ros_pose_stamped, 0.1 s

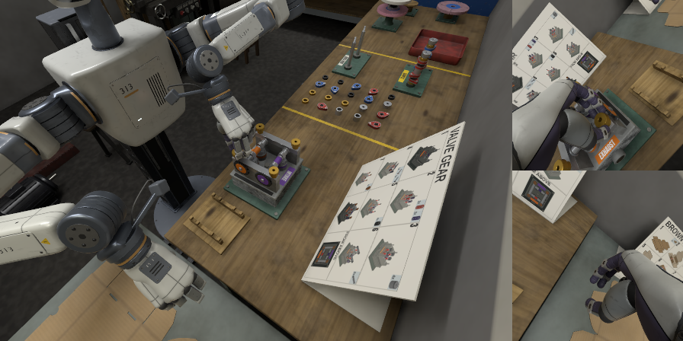R 563 -284 136, 0 0 -100, 100 5 0, 24, tips 15 27 124, 23 66 126, 7 67 125, -9 40 66, -21 39 59. L 437 24 165, 0 0 -100, -97 26 0, 19, tips 17 -31 124, 24 -65 125, 6 -64 125, -10 -40 64, -21 -40 58. Camera 765 -271 657, -40 44 -80, 80 60 -6
right_pose: {position: {x: 0.5629, y: -0.2840, z: 0.1358}, orientation: {x: -0.689, y: -0.725, z: 0.002, w: 0.001}}
right_gripper: {position: 0.0243}
right_thumb: {thumb_x: 0.0149, thumb_y: 0.0272, thumb_z: 0.1240}
right_index: {index_x: 0.0235, index_y: 0.0663, index_z: 0.1255}
right_middle: {middle_x: 0.0065, middle_y: 0.0667, middle_z: 0.1251}
right_ring: {ring_x: -0.0095, ring_y: 0.0401, ring_z: 0.0659}
right_little: {little_x: -0.0211, little_y: 0.0386, little_z: 0.0593}
left_pose: {position: {x: 0.4370, y: 0.0238, z: 0.1652}, orientation: {x: -0.608, y: 0.794, z: 0.000, w: 0.002}}
left_gripper: {position: 0.0186}
left_thumb: {thumb_x: 0.0169, thumb_y: -0.0308, thumb_z: 0.1242}
left_index: {index_x: 0.0235, index_y: -0.0648, index_z: 0.1254}
left_middle: {middle_x: 0.0062, middle_y: -0.0640, middle_z: 0.1248}
left_ring: {ring_x: -0.0099, ring_y: -0.0404, ring_z: 0.0637}
left_little: {little_x: -0.0210, little_y: -0.0396, little_z: 0.0576}

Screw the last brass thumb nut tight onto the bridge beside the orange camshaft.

right_pose: {position: {x: 0.5629, y: -0.2842, z: 0.1358}, orientation: {x: -0.689, y: -0.725, z: 0.002, w: 0.001}}
right_gripper: {position: 0.0244}
right_thumb: {thumb_x: 0.0152, thumb_y: 0.0275, thumb_z: 0.1238}
right_index: {index_x: 0.0234, index_y: 0.0662, index_z: 0.1255}
right_little: {little_x: -0.0213, little_y: 0.0391, little_z: 0.0586}
left_pose: {position: {x: 0.4370, y: 0.0238, z: 0.1652}, orientation: {x: -0.410, y: 0.912, z: 0.000, w: 0.002}}
left_gripper: {position: 0.0036}
left_thumb: {thumb_x: 0.0149, thumb_y: -0.0388, thumb_z: 0.1222}
left_index: {index_x: 0.0236, index_y: -0.0597, index_z: 0.1243}
left_middle: {middle_x: 0.0064, middle_y: -0.0609, middle_z: 0.1241}
left_ring: {ring_x: -0.0099, ring_y: -0.0404, ring_z: 0.0608}
left_little: {little_x: -0.0203, little_y: -0.0400, little_z: 0.0558}
